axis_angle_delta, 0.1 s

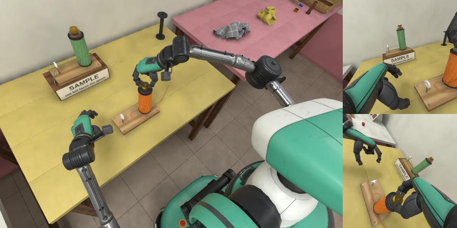R 614 80 200, 0 1 -100, 77 64 0, 21, tips 15 30 123, 24 66 124, 6 66 124, -10 40 63, -21 39 57. L 597 297 115, 23 -48 -85, -97 -8 -21, 67, tips 15 -5 124, 24 -87 125, 6 -87 126, -10 -40 66, -21 -39 60. Base. Camera 214 344 777, 35 -40 -85, -59 -80 13

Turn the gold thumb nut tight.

right position: 0.0 0.0 0.2; rotation: -0.02 0.05 -1.00 9.5; gripper: 0.5; thumb: 0.4 3.5 -1.6; index: -0.2 -1.7 -0.5; middle: -0.1 -1.6 -0.7; ring: 0.0 0.0 -0.2; little: 0.0 0.0 -0.1
left position: 0.0 0.0 0.0; gripper: 6.7; thumb: 0.0 0.0 0.0; index: 0.0 0.0 0.0; middle: 0.0 0.0 0.0; ring: 0.0 0.0 -0.1; little: 0.0 0.0 0.0
base: 0.0 0.0 0.0
